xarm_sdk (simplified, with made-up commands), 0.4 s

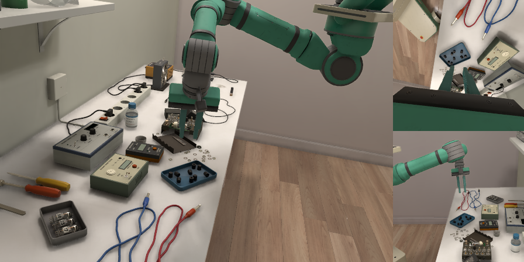R 229 494 1037, 31 -28 -91, 67 74 0, 28. Camera -414 1144 1453, 63 -66 -41, -69 -72 11
arm.set_servo_cartesian([229.3, 493.9, 1037.1, -179.9, 24.8, 138.0])
arm.set_gripper_position(184)

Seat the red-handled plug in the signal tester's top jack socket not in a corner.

arm.set_servo_cartesian([191.3, 516.9, 1004.8, -179.7, 33.2, 123.9])
